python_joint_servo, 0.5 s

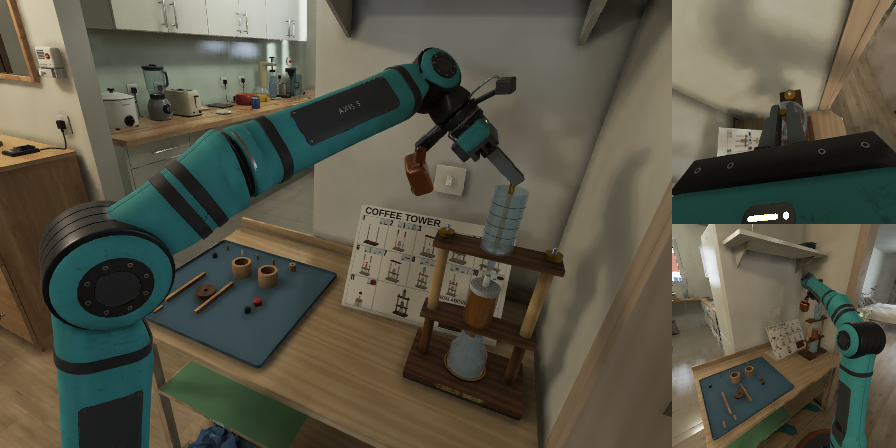R joints 52 6 70 -42 77 -122, 388 -651 485, -26 -72 -64, -94 34 0, 9. Base. Camera -217 -338 676, 90 -1 -44, 1 -100 4
arm.servo_j([0.905, 0.097, 1.214, -0.732, 1.340, -2.137])
arm.gripper.move(0.009)
base.move(0.000, 0.000, 0.000)

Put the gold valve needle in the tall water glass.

arm.servo_j([0.905, 0.097, 1.213, -0.732, 1.341, -2.139])
arm.gripper.move(0.023)
